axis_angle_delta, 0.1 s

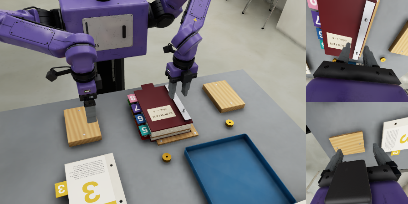R 470 -143 136, 0 0 -100, 100 -1 0, 94. L 465 169 121, 0 0 -100, -3 100 0, 40. Base. Camera 1090 -183 726, -68 28 -68, 33 94 6

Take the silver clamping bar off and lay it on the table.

right position: 0.1 0.0 0.0
left position: -1.5 0.8 -1.6; rotation: 0.09 0.33 -0.94 1.9
base: 0.0 0.0 0.0
